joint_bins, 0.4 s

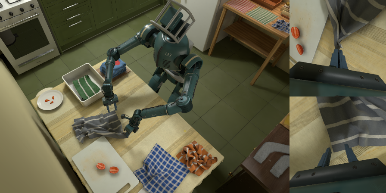R joints 71 18 -82 69 77 -69 -24, 567 -32 801, 13 26 -96, 95 -30 5, 44. L joints 97 37 -121 83 79 -45 -23, 608 218 827, 42 -6 -91, -89 -23 -39, 3. Torso joints 349. Base. Camera 924 774 2180, -37 -44 -82, -77 64 1

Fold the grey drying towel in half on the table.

122 127 126 125 124 133 127 101 128 128 128 128 128 128 128 7 128 128 128 128
